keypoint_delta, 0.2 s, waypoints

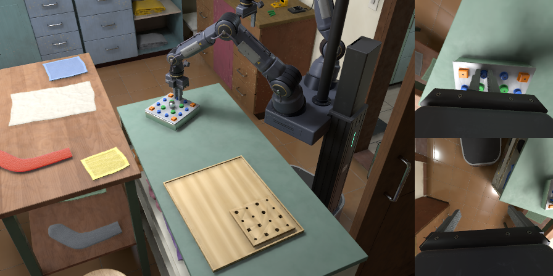R 186 849 1892, 0 100 0, -67 0 -74, 110. L -151 1102 1657, 0 100 0, 80 0 -60, 15. Base. Camera 1157, 0 64 77, 100 1 0

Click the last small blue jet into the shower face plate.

R500500500 L499498499513500494494501509 B500500500
